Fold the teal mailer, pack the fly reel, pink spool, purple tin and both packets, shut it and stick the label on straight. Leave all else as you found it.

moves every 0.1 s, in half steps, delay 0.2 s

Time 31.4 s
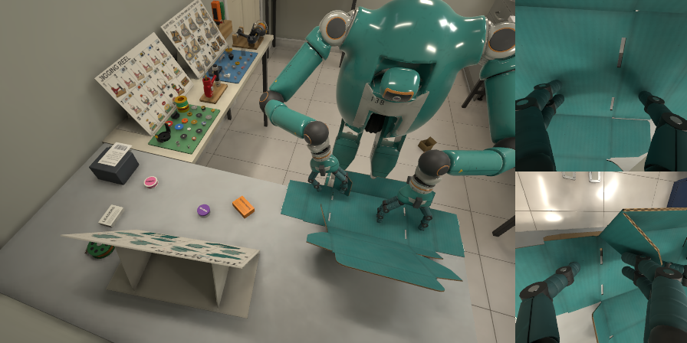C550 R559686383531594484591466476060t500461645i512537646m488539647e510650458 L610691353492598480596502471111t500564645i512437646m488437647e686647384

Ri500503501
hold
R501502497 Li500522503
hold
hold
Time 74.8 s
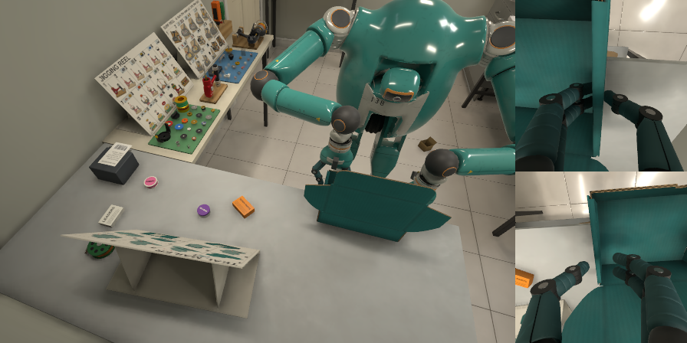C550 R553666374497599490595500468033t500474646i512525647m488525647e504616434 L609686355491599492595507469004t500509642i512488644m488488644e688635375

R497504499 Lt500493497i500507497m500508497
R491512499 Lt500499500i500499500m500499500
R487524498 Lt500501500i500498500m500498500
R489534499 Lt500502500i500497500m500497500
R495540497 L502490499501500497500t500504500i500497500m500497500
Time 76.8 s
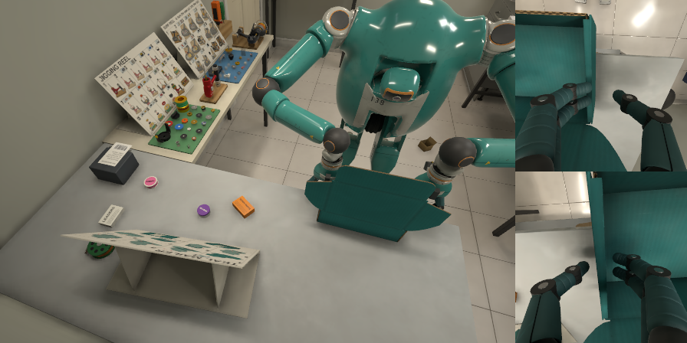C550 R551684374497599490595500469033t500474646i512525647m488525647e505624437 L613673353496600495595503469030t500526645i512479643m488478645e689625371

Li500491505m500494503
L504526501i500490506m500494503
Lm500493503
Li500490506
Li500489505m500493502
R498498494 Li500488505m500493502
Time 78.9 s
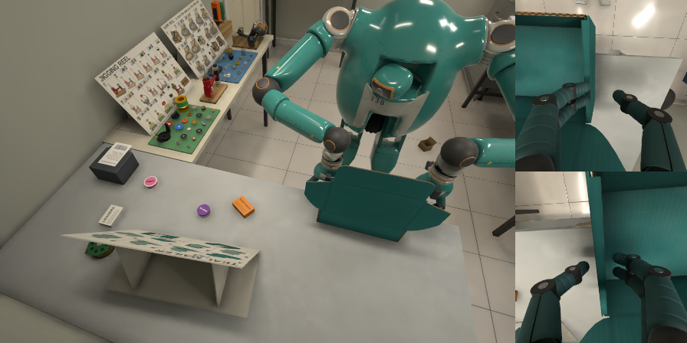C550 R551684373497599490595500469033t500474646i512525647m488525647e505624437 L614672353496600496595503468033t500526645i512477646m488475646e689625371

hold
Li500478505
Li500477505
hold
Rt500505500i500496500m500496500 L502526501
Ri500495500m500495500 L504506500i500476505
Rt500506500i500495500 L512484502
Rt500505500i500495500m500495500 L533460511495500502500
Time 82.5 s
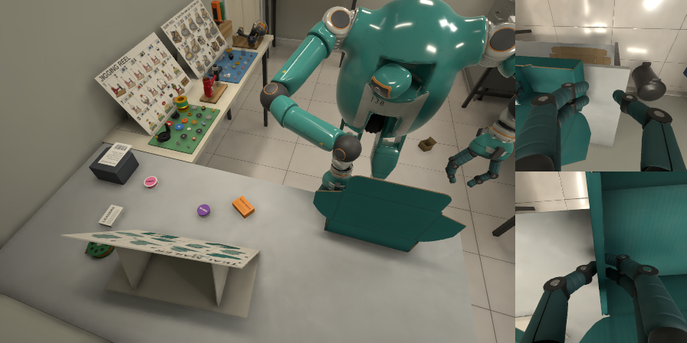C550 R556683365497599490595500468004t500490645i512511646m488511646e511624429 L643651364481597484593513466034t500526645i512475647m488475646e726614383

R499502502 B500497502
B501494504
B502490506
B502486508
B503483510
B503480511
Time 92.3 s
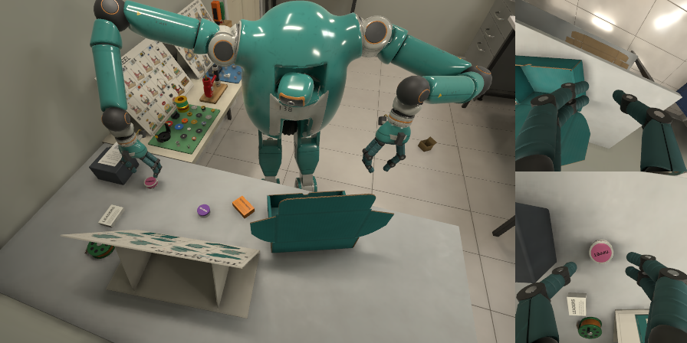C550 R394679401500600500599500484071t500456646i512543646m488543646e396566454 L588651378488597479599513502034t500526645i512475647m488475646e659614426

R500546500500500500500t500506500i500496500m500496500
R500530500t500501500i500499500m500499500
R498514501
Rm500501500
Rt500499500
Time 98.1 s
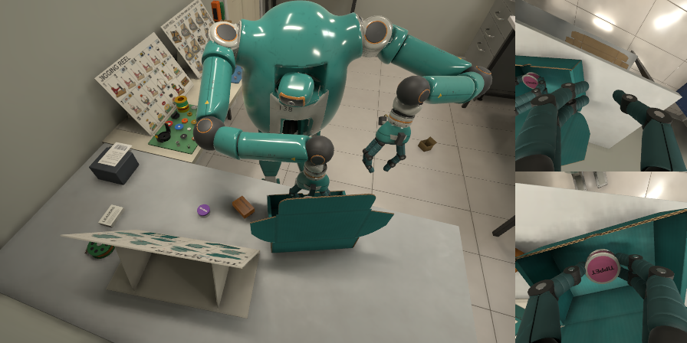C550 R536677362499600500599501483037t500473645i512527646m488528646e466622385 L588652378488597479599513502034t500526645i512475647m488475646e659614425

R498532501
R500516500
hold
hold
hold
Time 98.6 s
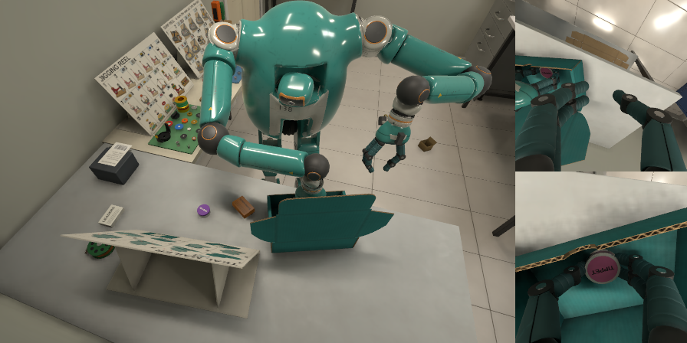C550 R536690361500600500599500484037t500473645i512527646m488528646e466628387 L588651378488597479599513502034t500526645i512475647m488475646e659614426

hold
hold
R500498500
hold
R500498500
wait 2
Rt500509498i500492498m500492499
Rt500501500i500499500m500499500
R500498500t500499500i500501500m500501500
Rt500498500i500503500m500503500
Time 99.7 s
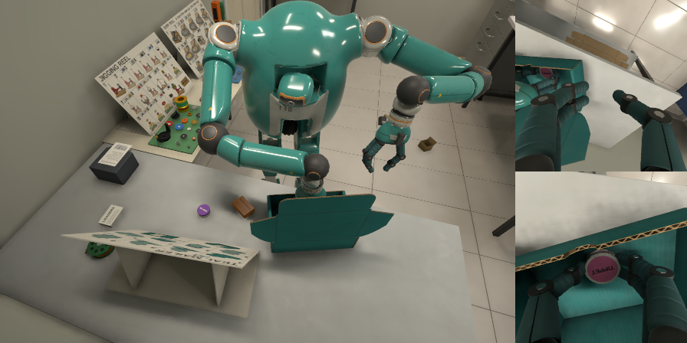C550 R536690361500600500599500484038t500472645i512527646m488528646e466628387 L588651378488597479599513502034t500526645i512475647m488475646e659614426

Rt500497500i500504500m500504500
Rt500492500i500509500m500508500
Rt500483500i500516500m500516500
Rm500513500
Ri500510500
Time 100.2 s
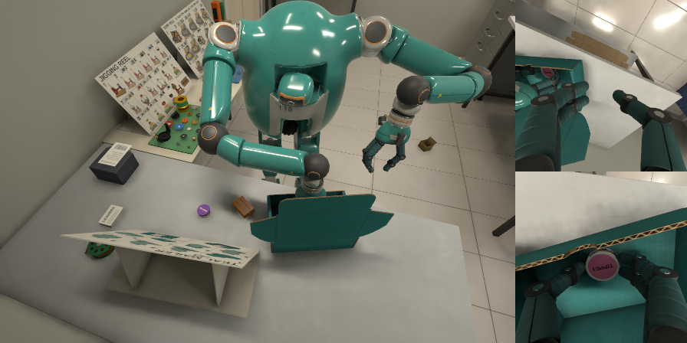C550 R536690361500600500599500484051t500466645i512533646m488534646e466628387 L588651378488597479599513502034t500526645i512475647m488475646e659614426

Rt500496500
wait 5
R500498500
R500482500
R500454500
R496422500
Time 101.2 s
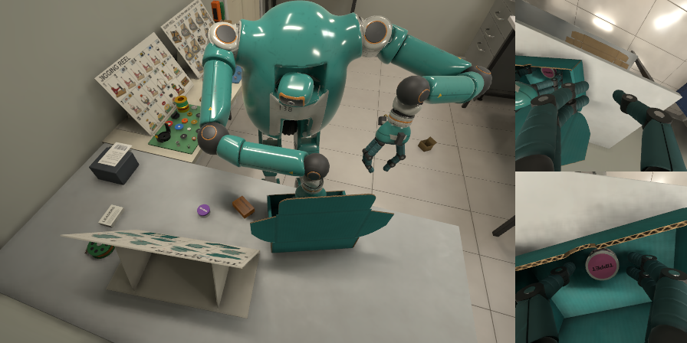C550 R536690361500600500599500484075t500453645i512546646m488545646e466628387 L588651378488597479599513502034t500526645i512475647m488475646e659614426

R490394502
R465388503e464442484
R427410504
R395438505
R377462508
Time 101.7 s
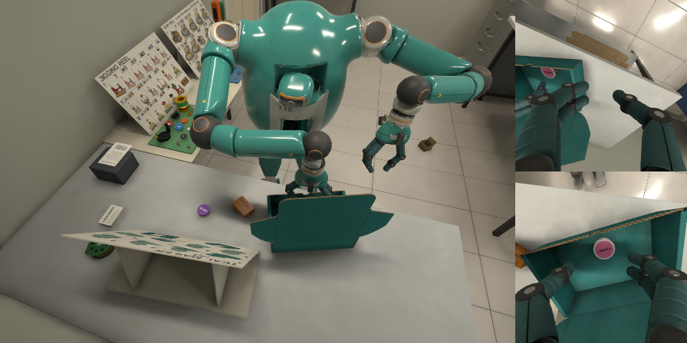C550 R533668362500600499599500484075t500453645i512546646m488545646e461617384 L588651378488597479599513502034t500526645i512475647m488475646e659614426

R373480509
R371488510
R371496508
R371510508
R371522508501500502500
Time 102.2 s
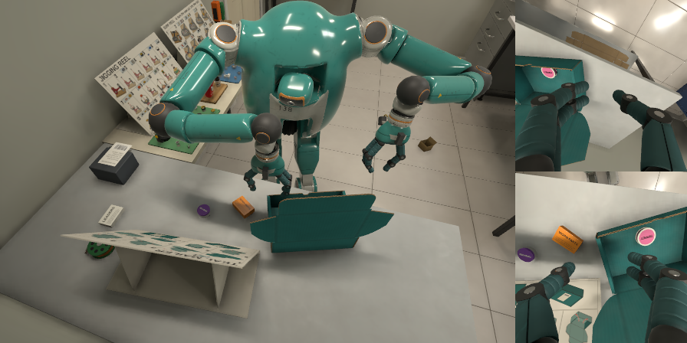C550 R501658364501600500599499483075t500453645i512546646m488545646e433612392 L588651378488597479599513502034t500526645i512475647m488475646e659614426

R372532507
R376536506
R379536507
R393532506e449470568
R422522504
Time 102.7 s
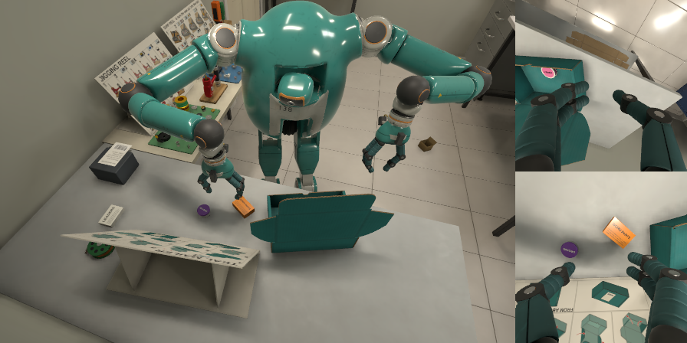C550 R467664366500600500599500484075t500453645i512546646m488545646e408608412 L588651378488597479599513502034t500526645i512475647m488475646e659614426

R458512501
R484506502
hold
R500500500
hold
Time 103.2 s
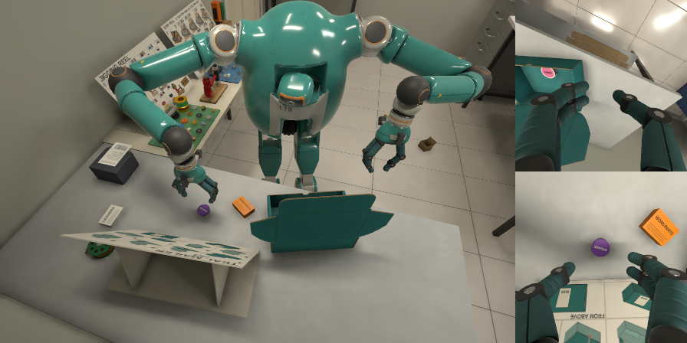C550 R449669367500600500599500484075t500453645i512546646m488545646e400603423 L588652378488597479599513502034t500526645i512475647m488475646e659614426

R500512500t500506500i500495500m500495500
R501532502
R501552502i500495500m500495500
R499564503t500505500i500495500m500495500
R499568503t500505500i500495500m500495500
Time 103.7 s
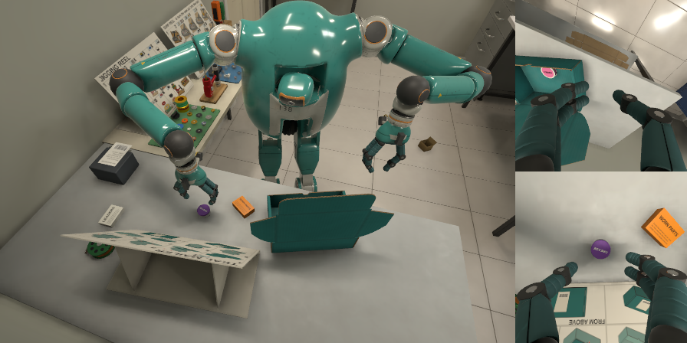C550 R449674367500600500599500483067t500458645i512542646m488542646e401605423 L588651378488597479599513502034t500526645i512475647m488475646e659614426

R498566501t500505500i500495500m500495500
R500554500t500505500i500495500m500495500
R500536500t500505500i500495500m500495500
R500518500t500505500i500495500m500495500
Rt500505500i500495500m500495500
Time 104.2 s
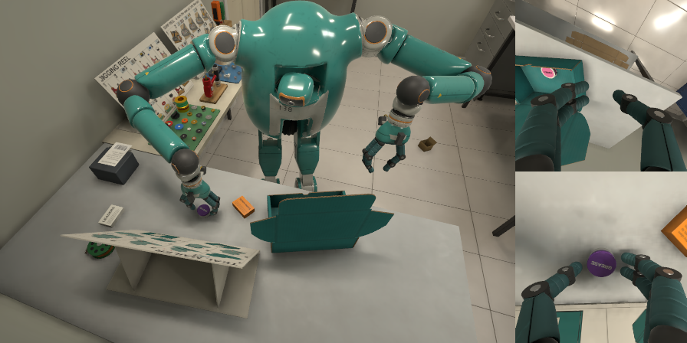C550 R449690367500600500599500484054t500464645i512536646m488535646e402613423 L588651378488597479599513502034t500526645i512475647m488475646e659614426

R500502500t500505500i500495500m500495500
Rt500505500i500495500m500495500
Rt500505500i500495500m500495500
Rt500505500i500495500m500495500
Rt500499500i500499500m500501500
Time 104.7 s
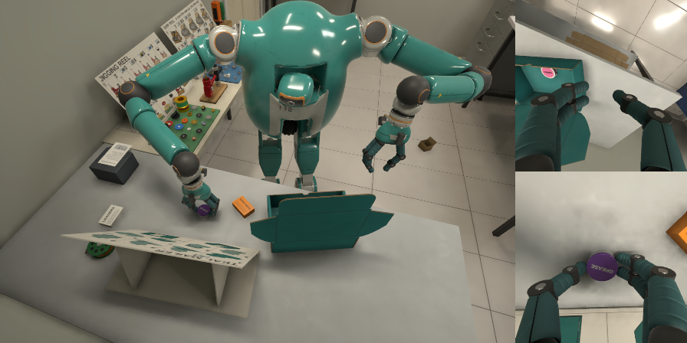C550 R449691367500600500599500484040t500471645i512529646m488529646e402615423 L588651378488597479599513502034t500526645i512475647m488475646e659614426

Rt500507498i500495499m500495499
Rt500515495i500490497m500489497
Rt500521493i500485496m500484496
hold
Ri500485496m500484496
R500490500
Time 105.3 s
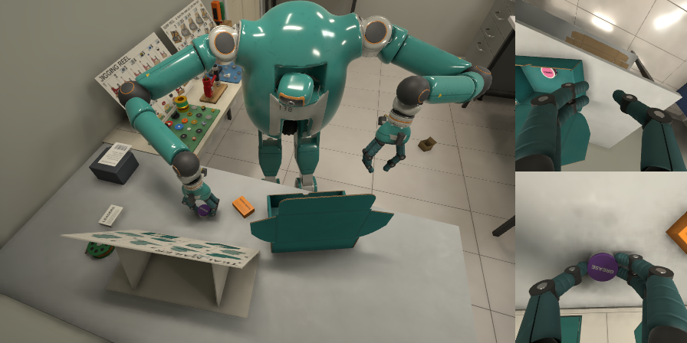C550 R449691367500600500599500484036t500474645i512527646m488527646e402614423 L588651378488597479599513502034t500526645i512475647m488475646e659614426

R500474500
R500450500
R501424502
R500410500
R500412500
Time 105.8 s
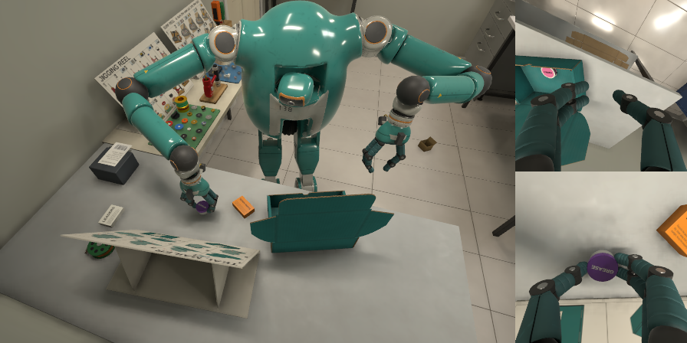C550 R449684368500600500599500484035t500474645i512526646m488527646e402612423 L588651378488597479599513502034t500526645i512475647m488475646e659614426

R501436502
R500468500
R500494500
hold
hold
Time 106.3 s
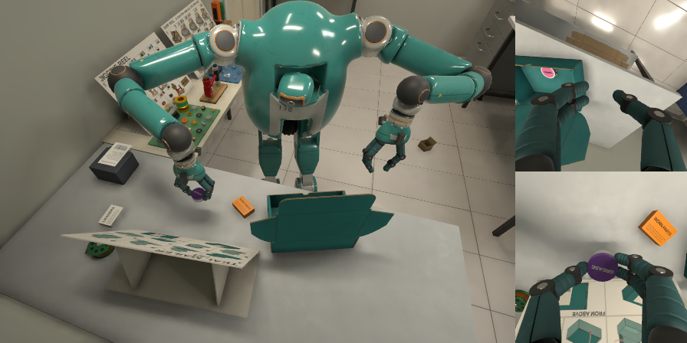C550 R449667368500600500599500483035t500474645i512526646m488527646e400603424 L588652378488597479599513502034t500526645i512475647m488475646e659614426

R533492498
R571480495
R603470491
R624466490
R633466491
R635468490
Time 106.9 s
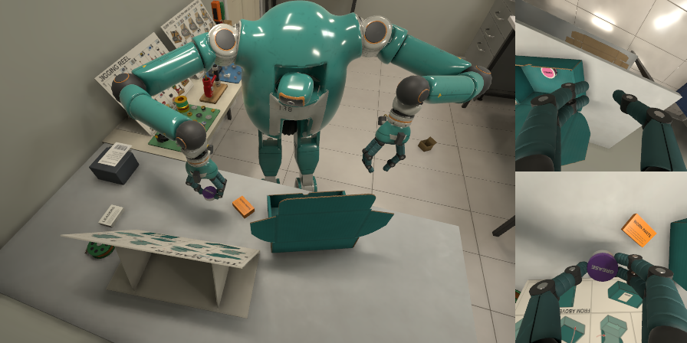C550 R462664367500600500599500483035t500474645i512526646m488527646e405606416 L588651378488597479599513502034t500526645i512475647m488475646e659614426

R635478490e599510418
R635490490e605508426
R637504489
R637518489
R633526491499500498500
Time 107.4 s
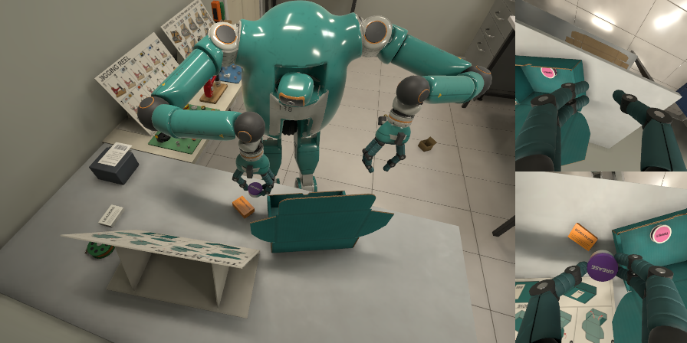C550 R498657364499600500599500483035t500474645i512526646m488527646e431611393 L588651378488597479599513502034t500526645i512475647m488475646e659614425

R629538492
R600566492
R566592494
R533598496
R508584499
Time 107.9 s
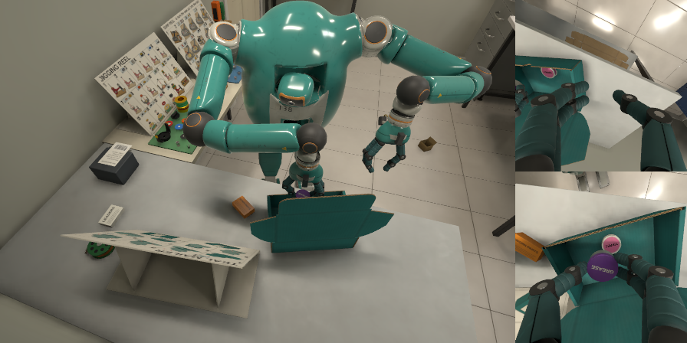C550 R532666361499600500599501484035t500474645i512526646m488527646e461616383 L588651378488597479599513502034t500526645i512475647m488475646e659614425

R498560501
R497536499
R499516498
hold
hold
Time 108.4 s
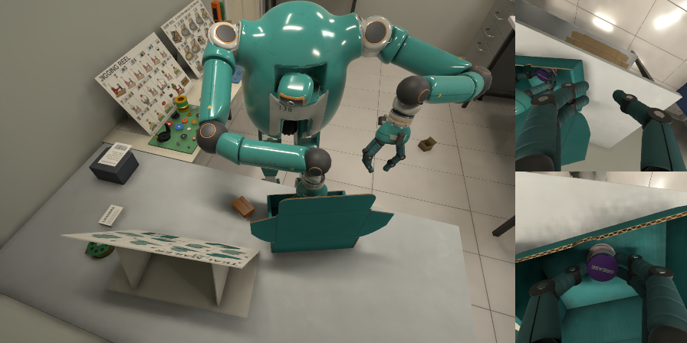C550 R537685361500600500599500484035t500474645i512526646m488527646e466626386 L588651378488597479599513502034t500526645i512475647m488475646e659614425

R498500501t500514496i500489497m500488497
Rt500505499i500496499m500496499
Rt500499500i500501500m500501500
Rt500498500i500502500m500502500
Rt500497500i500503500m500503500
Rt500496500i500504500m500504500
Rt500487500i500512500m500512500
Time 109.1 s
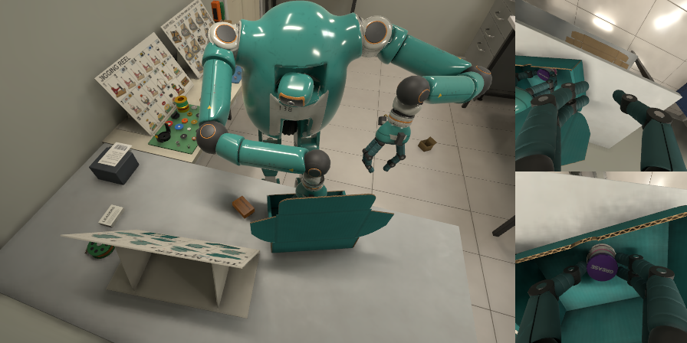C550 R536686361500600500599500484039t500472645i512528646m488529647e466626386 L588651378488597479599513502034t500526645i512475647m488475646e659614426

Rt500480500i500519500m500519500
hold
Ri500511500
hold
hold
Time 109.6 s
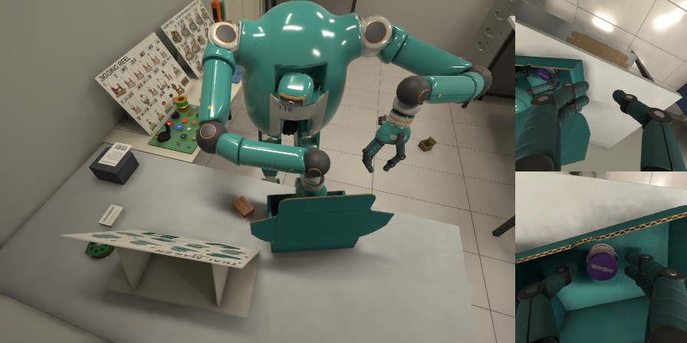C550 R536686361500600500599500484073t500454646i512544647m488545647e466626386 L588651378488597479599513502034t500526645i512475647m488475646e659614426

hold
R500498500
hold
hold
R500494500
R500468500
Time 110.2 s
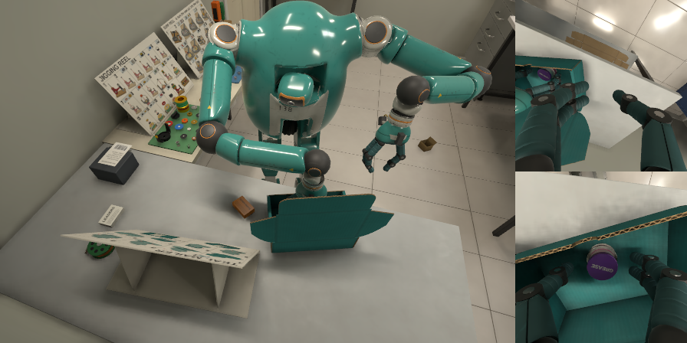C550 R536686361500600500599500484081t500450645i512549647m488549647e466626386 L588651378488597479599513502034t500526645i512475647m488475646e659614426

R498436501
R483406500
R461398504
R422416504498502501500e426454498
R391452505496502501500
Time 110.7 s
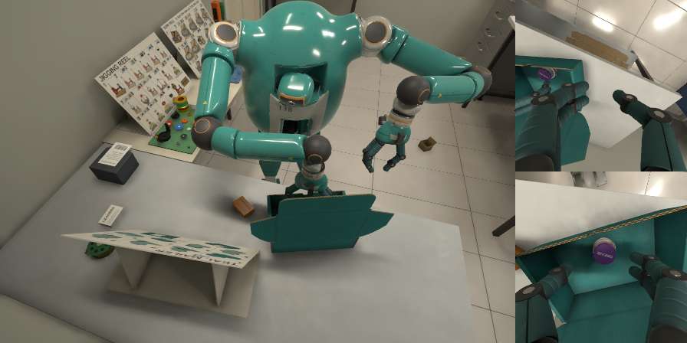C550 R534670361500600499599500484081t500450645i512549647m488549647e464620384 L588651378488597479599513502034t500526645i512475647m488475646e659614426

R370474506496502501500
R366486508498502501500
R367490505498504501500
R367490505496504501500
R368490507497502503500
